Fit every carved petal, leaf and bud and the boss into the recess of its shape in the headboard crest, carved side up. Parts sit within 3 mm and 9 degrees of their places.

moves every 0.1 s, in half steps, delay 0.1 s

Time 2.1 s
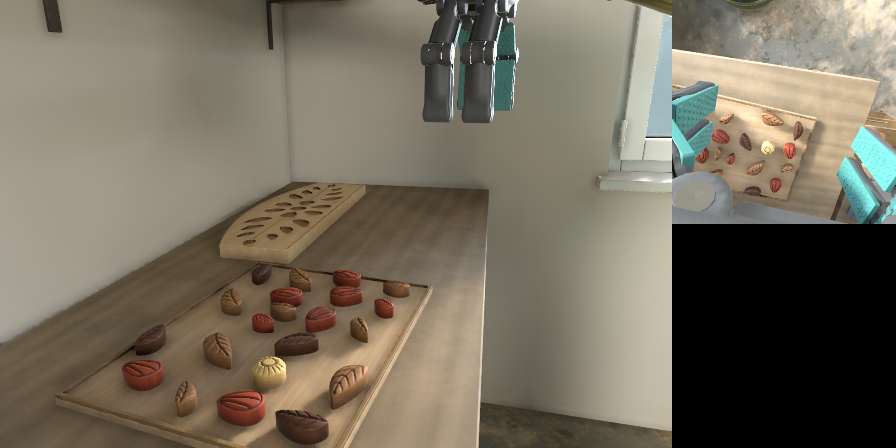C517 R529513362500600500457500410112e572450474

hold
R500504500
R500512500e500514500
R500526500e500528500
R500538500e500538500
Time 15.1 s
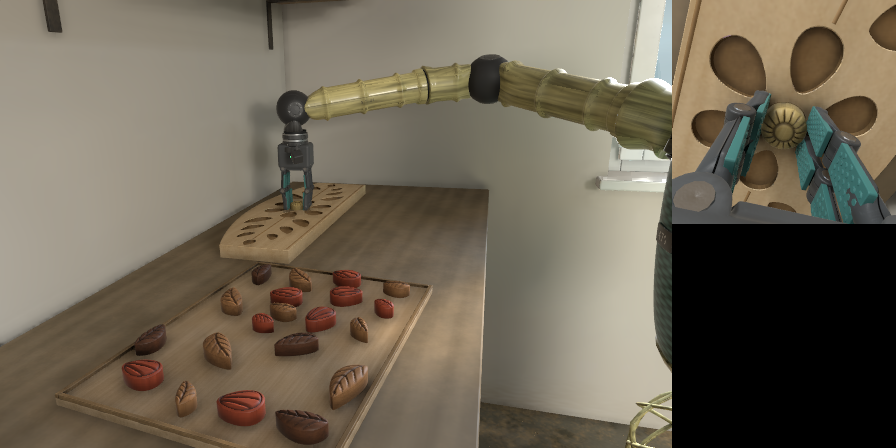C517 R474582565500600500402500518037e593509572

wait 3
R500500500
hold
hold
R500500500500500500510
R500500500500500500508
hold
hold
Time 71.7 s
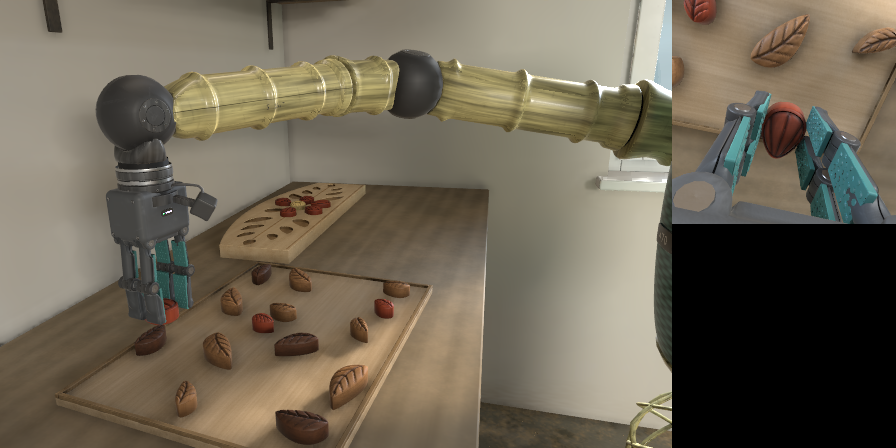C517 R443571400499600500453499412036e532508481

R512498629501554499500
R512498632501558499500
R512500632500560497500
R512500629499562499500
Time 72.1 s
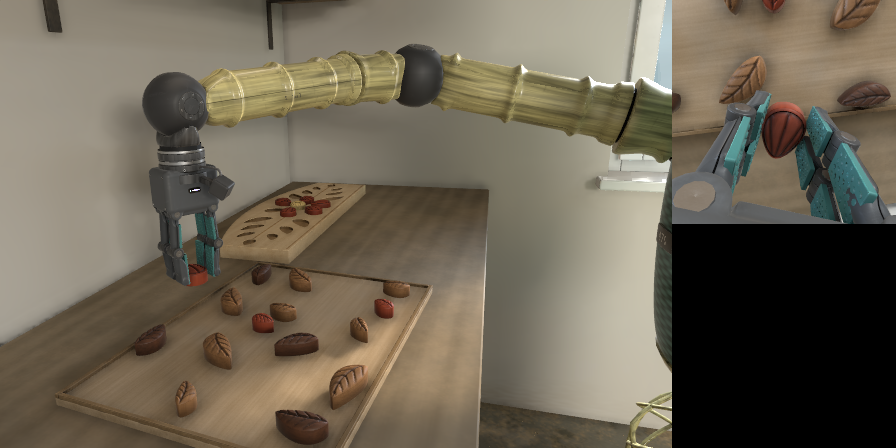C517 R446571429499600500423500436036e539505505

R511500628500562500500
R512498629501560499500
R512498626501560499500
R511500628501560499500
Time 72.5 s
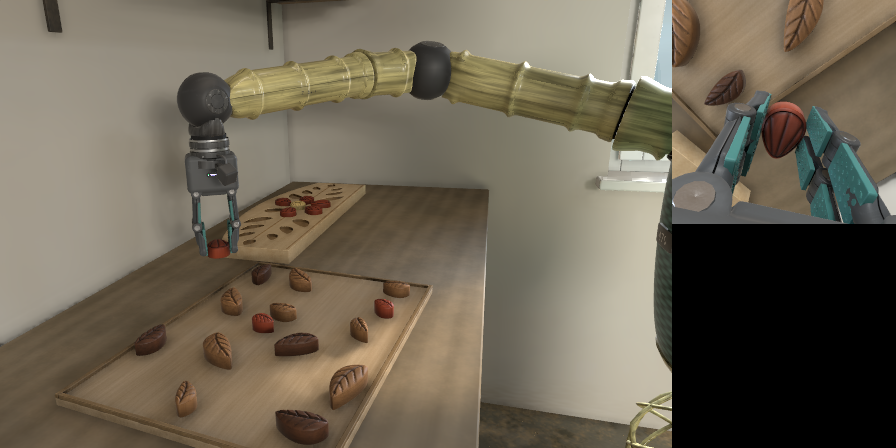C517 R448571458500600500402500479036e549503524

R512500626500558500500
R512498626500560500500
R511498628500560500500e544504558
R511498628500560500500
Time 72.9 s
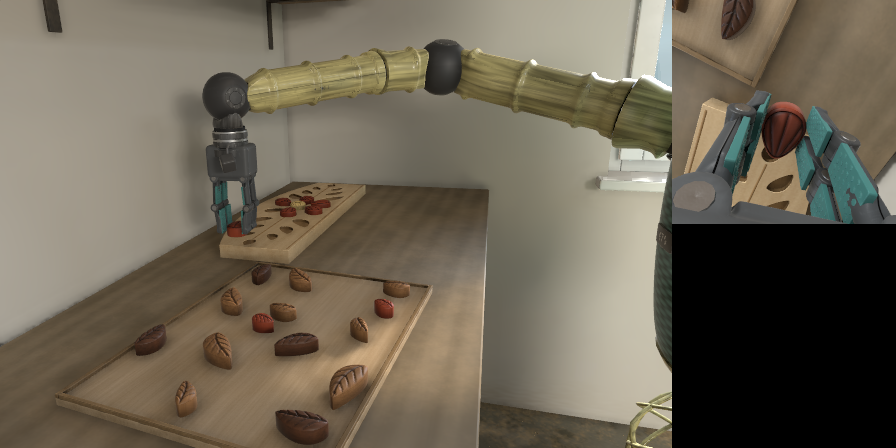C517 R451571487500600500403500525036e559502539

R511500628501560499500
R511498628501560499500
R511498625500560500500
R512500626500558500500
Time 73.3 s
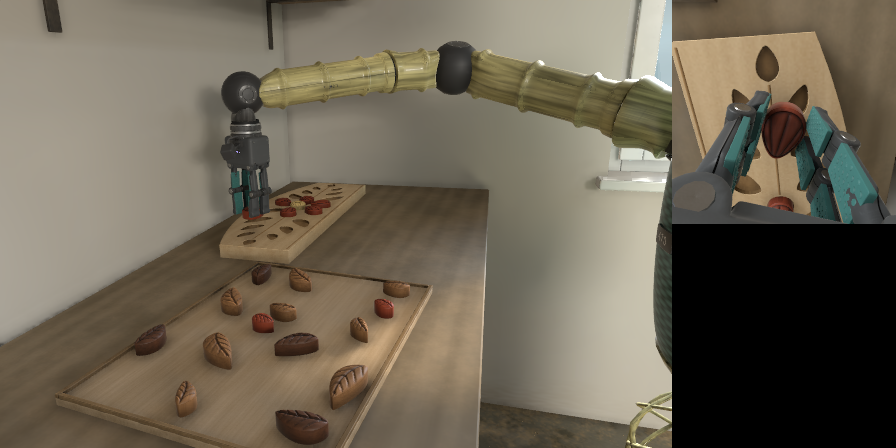C517 R454571516500600500425500566036e568502550

R512500629500556500500
R511502625501554499500
R511508613503544500500
R509514599503534500500
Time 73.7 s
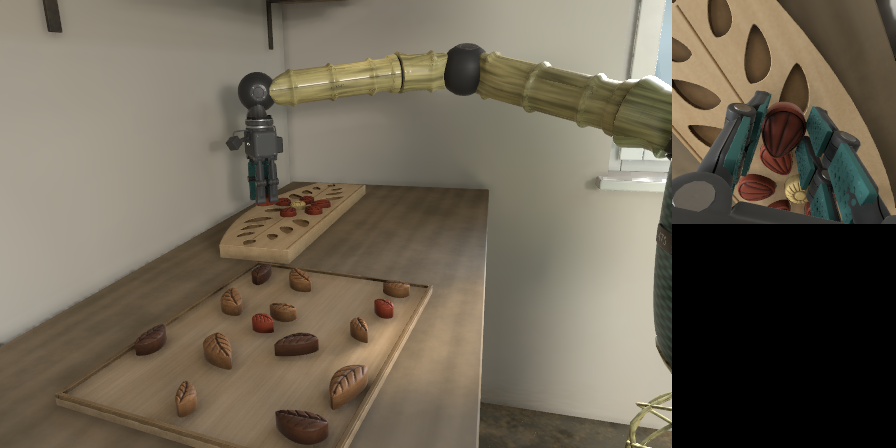C517 R456572544500600499461501592036e575503557

R507518571500522500500
R503516541500512500500
R501508518
hold
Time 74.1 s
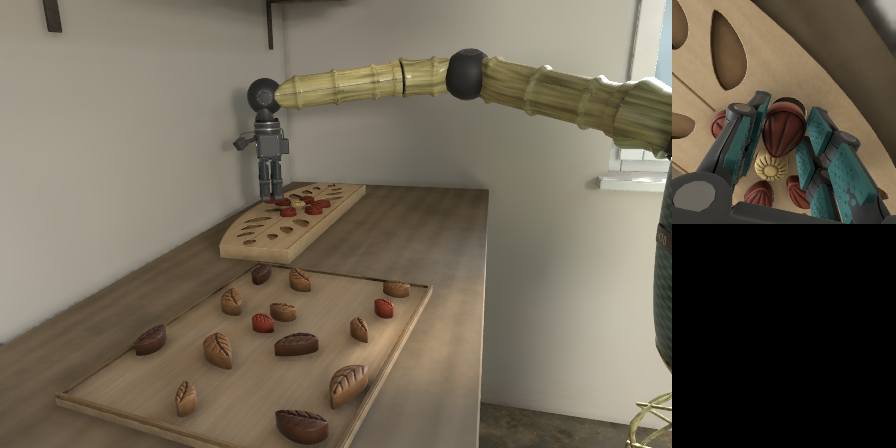C517 R458575561500600499479501598036e578506560

hold
hold
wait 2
R500498497
R499498496
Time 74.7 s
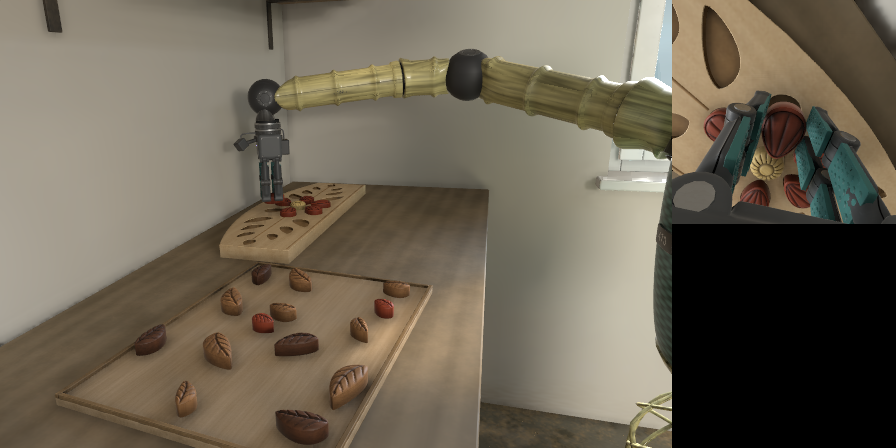C517 R458575562500600500479500598036e578506560

hold
hold
hold
R503510500
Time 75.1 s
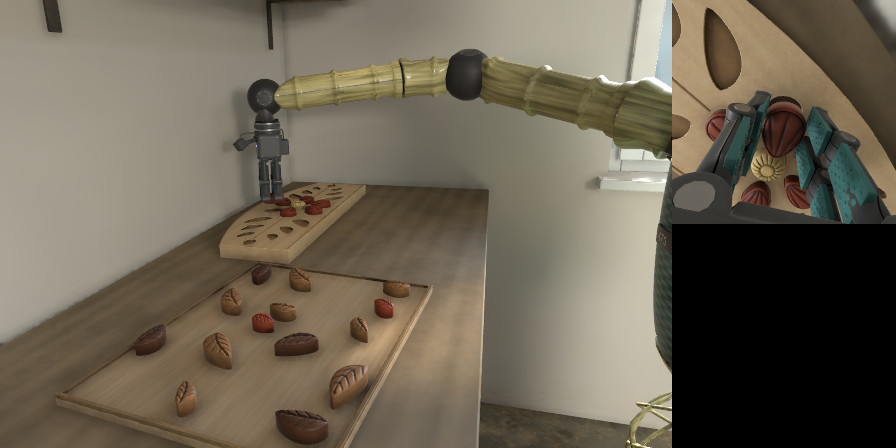C517 R458575561500600500479501598036e578506560

R504520499501502501500
R503524500
R501520499
R499514499
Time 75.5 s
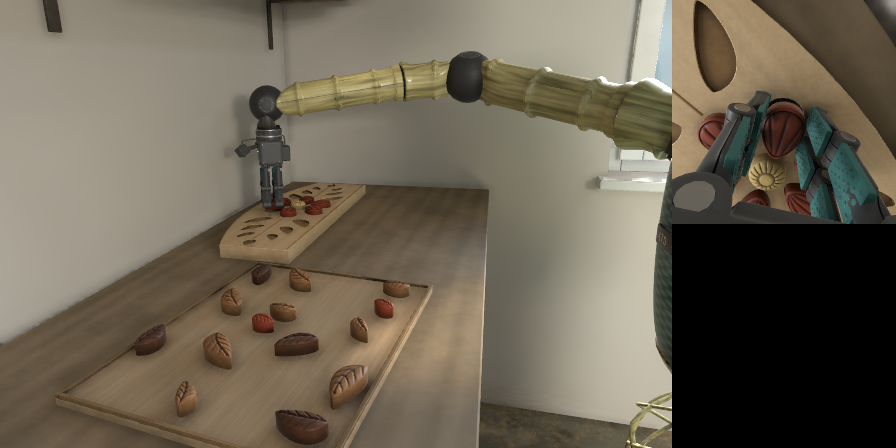C517 R458580562500600500480500598036e578507561

R497508497
R502502496
R504500496
R504500502
